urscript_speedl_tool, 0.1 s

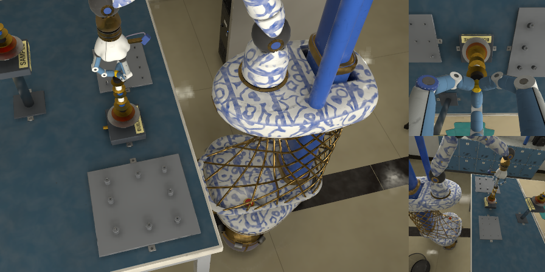R -213 986 899, 0 100 -1, -26 -1 -97, 9, tips 0 -13 132, 11 6 132, -11 6 131. Base. Camera 2028, 3 82 58, 100 -3 0

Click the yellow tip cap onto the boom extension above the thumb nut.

speedl(in_tool([-0.001, 0.001, 0.004, 0.00, 0.00, 0.00]), a=5)
rq_move(255)
set_thumb([0.000, 0.018, -0.012])
set_index([-0.029, -0.012, -0.020])
set_middle([0.017, -0.016, -0.006])
set_base([0.000, 0.000, 0.00])
